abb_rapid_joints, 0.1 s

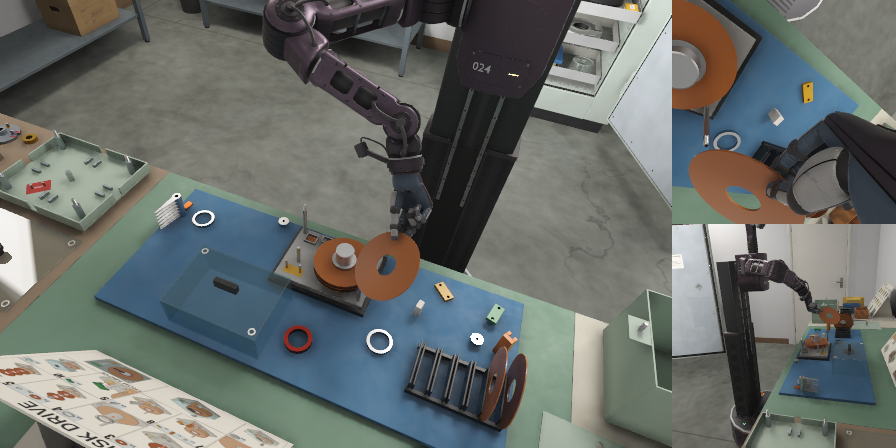R joints 87 46 -113 127 39 -50 -63, 468 -79 212, 89 7 -44, -42 49 -76, 0, tips 13 34 104, 19 43 106, 4 43 105, -9 35 47, -18 35 43. Torso joints 827. Base. Camera 987 -20 799, -63 -22 -74, -37 93 5
MoveAbsJ [86.8,46.4,-113.0,127.2,39.0,-50.5,-62.7], vmax, fine, tool0;
g_MoveTo 0.0;
Set_thumb [12.6,34.4,104.0];
Set_index [19.5,43.3,105.5];
Set_middle [4.1,43.4,104.9];
Set_ring [-8.6,35.0,47.3];
Set_little [-18.2,35.4,42.9];
Set_torso [827.0];
Set_base [0.0,0.0,0.0];

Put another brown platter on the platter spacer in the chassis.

MoveAbsJ [86.6,55.1,-119.4,134.3,25.9,-51.9,-72.9], vmax, fine, tool0;
Set_thumb [13.4,57.4,92.6];
Set_index [16.5,30.8,99.8];
Set_middle [4.6,34.3,98.8];
Set_ring [-8.8,35.1,47.0];
Set_little [-17.9,35.4,43.0];
Set_base [0.0,-0.1,0.0];
